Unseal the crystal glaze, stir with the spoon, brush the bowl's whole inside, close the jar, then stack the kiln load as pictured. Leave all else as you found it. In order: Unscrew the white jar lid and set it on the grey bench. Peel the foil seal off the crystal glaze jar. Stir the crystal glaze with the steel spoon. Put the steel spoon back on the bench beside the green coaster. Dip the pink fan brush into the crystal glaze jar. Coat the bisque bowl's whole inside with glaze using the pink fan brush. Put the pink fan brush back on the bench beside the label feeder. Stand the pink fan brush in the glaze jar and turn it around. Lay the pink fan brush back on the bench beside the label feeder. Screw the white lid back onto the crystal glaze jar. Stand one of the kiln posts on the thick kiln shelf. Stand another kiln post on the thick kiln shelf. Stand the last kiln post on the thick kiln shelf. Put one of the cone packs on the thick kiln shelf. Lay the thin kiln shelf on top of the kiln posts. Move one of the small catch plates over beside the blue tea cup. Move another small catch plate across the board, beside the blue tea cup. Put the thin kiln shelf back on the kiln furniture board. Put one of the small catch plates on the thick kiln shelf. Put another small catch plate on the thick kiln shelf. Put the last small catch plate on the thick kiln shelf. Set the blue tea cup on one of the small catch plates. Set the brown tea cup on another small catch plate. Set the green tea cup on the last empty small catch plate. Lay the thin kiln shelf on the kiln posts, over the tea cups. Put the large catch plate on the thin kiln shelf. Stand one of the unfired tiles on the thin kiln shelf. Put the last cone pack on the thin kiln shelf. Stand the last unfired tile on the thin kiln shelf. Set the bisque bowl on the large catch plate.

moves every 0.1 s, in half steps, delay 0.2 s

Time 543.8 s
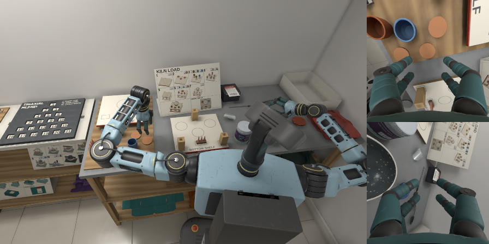C546 R625685457442550565467413537032t518476631i519524631m481525631r481476631e679673349 L452699431500600500511500599057t518537631i519463631m481463631r481537631e428661361

hold
hold
hold
L497542497
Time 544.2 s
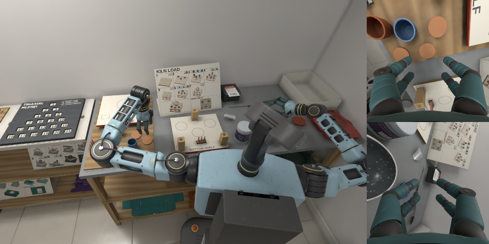C546 R625685457442550565467413537032t518476631i519524631m481525631r481476631e679673349 L453699432500600500511500599057t518537631i519463631m481463631r481537631e428661361

L494578495
L495570493
L497536495
L500508497
